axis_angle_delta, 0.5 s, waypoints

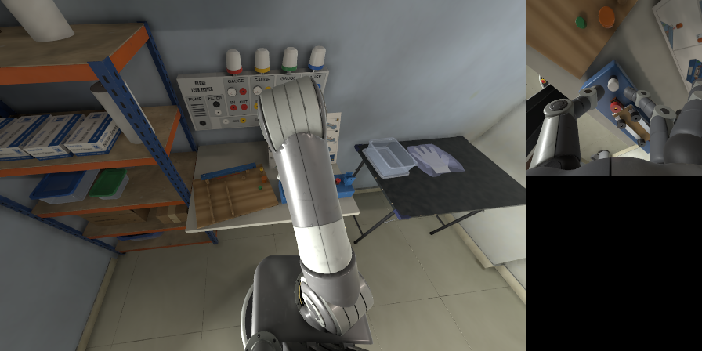R 576 52 969, 1 -1 -100, 84 -55 1, 33, tips 0 -29 176, 30 125 157, 0 27 178, -30 123 158. Base. Camera 15 158 1682, 61 1 -79, 2 -100 0

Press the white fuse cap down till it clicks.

position: -0.1 0.0 -2.2; thumb: 0.0 0.0 0.0; index: 0.0 0.1 0.0; middle: 0.0 0.0 0.0; ring: 0.0 0.2 -0.1
base: 0.0 0.0 0.0
